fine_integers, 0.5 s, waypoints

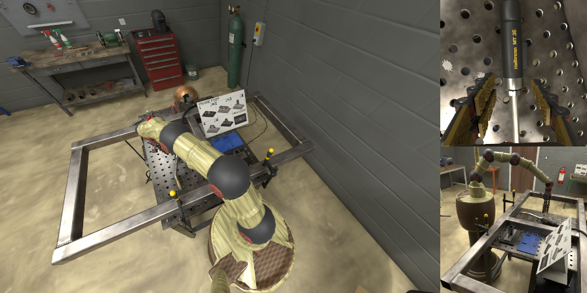R 723 90 113, -2 -30 -95, -50 -82 27, 54. Base. Camera 42 152 977, 47 -34 -81, -58 -81 1
72314,8996,11263,27395,-7363,899,5361,0,0,0

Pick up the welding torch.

71761,6814,3469,27482,-7313,1196,5362,2,-8,-1
